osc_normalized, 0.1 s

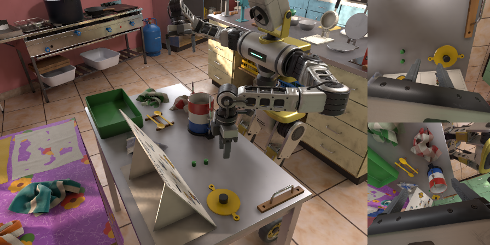R 332 -283 309, 11 41 -91, -97 26 0, 110. L 469 291 157, 0 -1 -100, 32 95 -1, 42. Base. Camera 904 879 757, -36 -75 -56, -89 46 -4

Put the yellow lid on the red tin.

[0.000, 0.000, 0.000, 0.000, 0.000, 0.000, -1.00, 0.049, 0.083, -0.062, -0.003, 0.004, 0.086, 0.19, 0.000, 0.000, 0.000]
